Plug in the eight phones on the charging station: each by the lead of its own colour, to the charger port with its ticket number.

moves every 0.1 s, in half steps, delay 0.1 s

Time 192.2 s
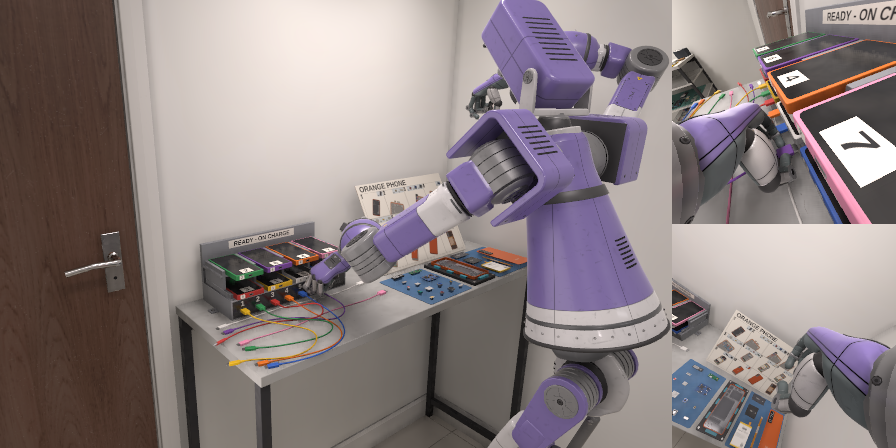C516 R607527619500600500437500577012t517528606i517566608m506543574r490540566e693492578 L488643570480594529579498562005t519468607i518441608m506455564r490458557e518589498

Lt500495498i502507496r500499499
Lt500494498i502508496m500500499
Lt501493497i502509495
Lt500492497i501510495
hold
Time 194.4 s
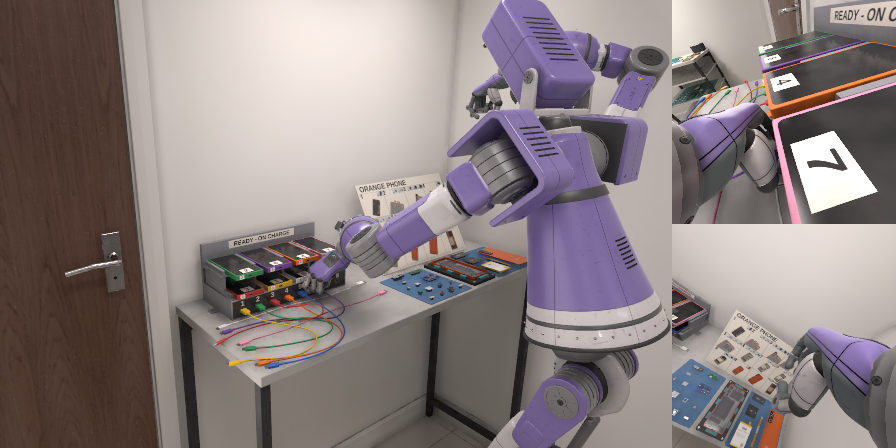C516 R607527619500600500437500577012t517528606i517566608m506543574r490540566e693492578 L486643573477594527573498569004t516468607i518441608m506455563r490457556e520589504

Lt506478487
L494498504t503487494i502512493
Lt500499500i500501500
L497498503500502500500t500501500i500499500
L497498501500504500500t500502500i500498500
L502502494498508499500t501503500i500498500
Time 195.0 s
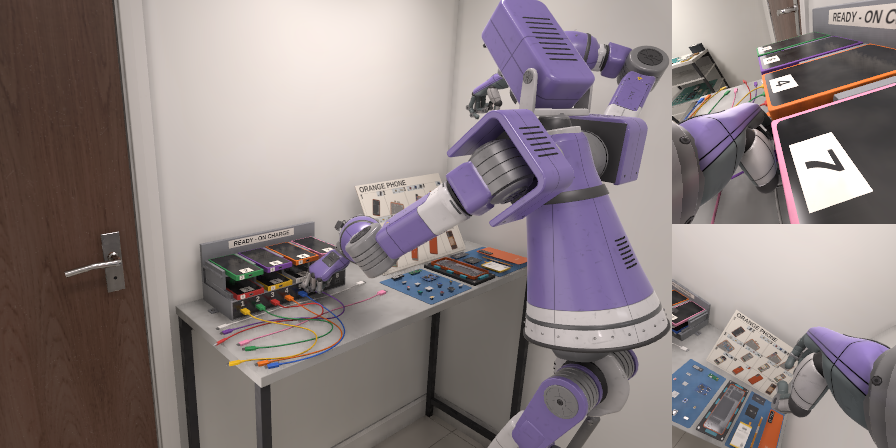C516 R607527620500600500437500577012t517528606i517566608m506543574r490540566e693492578 L485643573478594527574498568006t516469607i518440608m506455563r490457556e520589503

L511504487498508499500t501503500i500498500
L519506477498506499500
L523508470i499497500e491506470
L519506475t500499500
L510504489m500501503r500501503
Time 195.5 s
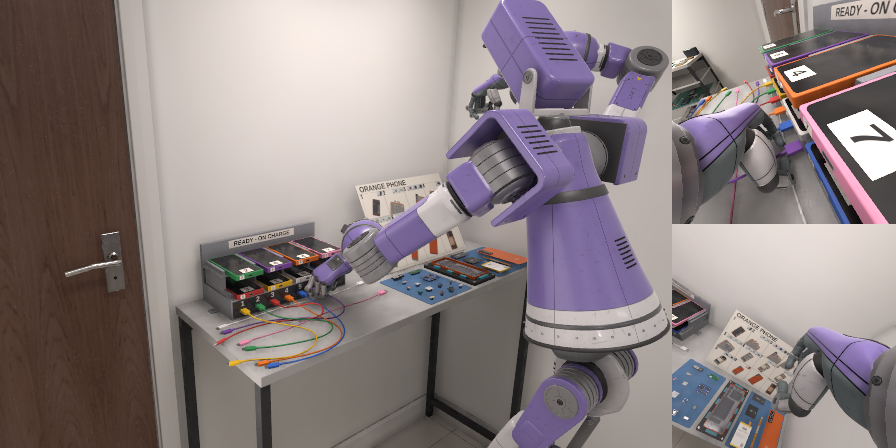C516 R607527619500600500437500577012t517528606i517566608m506543574r490540566e693492578 L490644567479594527577499564011t517471607i518437608m506455563r490457556e518590497

Lm500502507r500503506
Lt501499499m500502507r500503507
Lm500500506r500501506
Lt501495499i501505500m500499506r500500505
hold
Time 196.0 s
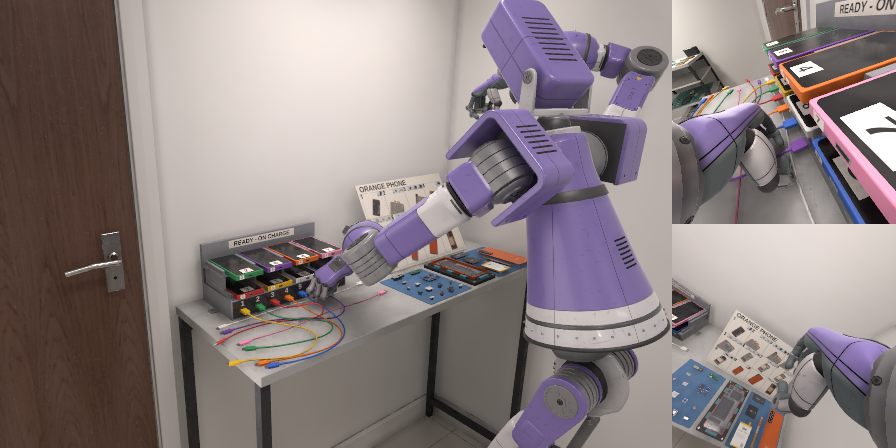C516 R607527619500600500437500577012t517528606i517566608m506543574r490540566e693492578 L490645567479594527577498564005t518468606i518439608m506457573r490460565e518590496

L499500502t500496500i501505500
L499500504i500504500
Lt500498500
L497500501t500498500
L497500503t500501499i500501499
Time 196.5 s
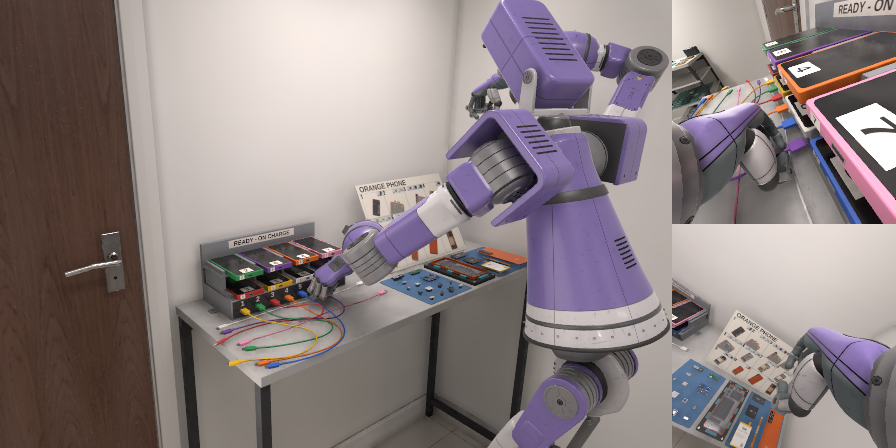C516 R607527620500600500437500577012t517528606i517566608m506543574r490540566e693492578 L490645568479594527577498564000t517465606i518443608m506456574r490460566e518590497

L495500507500496500500t501497498i501506497m500500498r500500499
L493500508500490500500t501500500i500501500m500501500r500501500
L493500508500486500500t501496498i501504498m500500499r500500499
L492498512502486501500t501493497i501507497m500500497r500500497
L488498515502486501500m500500497
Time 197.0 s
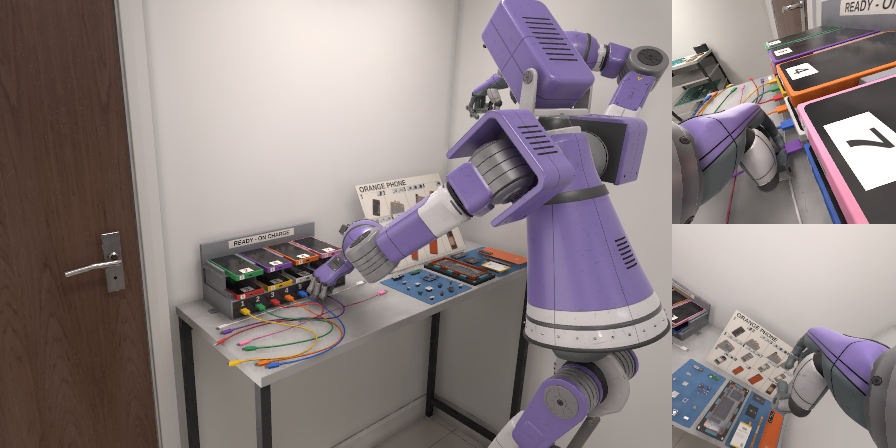C516 R607527619500600500437500577012t517528606i517566608m506543574r490540566e693492578 L489645569477594525571498571000t517462604i519446606m506456572r490460564e520590501

L486498516500486500500i501506498m500500497r500500497
L485498518500488500500t502497500i501504499m500500497r500500497
L485496520502492501500t502499501i500502500m500500497
L485496518502496501500t503500501m500500497r500500497
L485498518t503501501i500502500m500500497r500499498
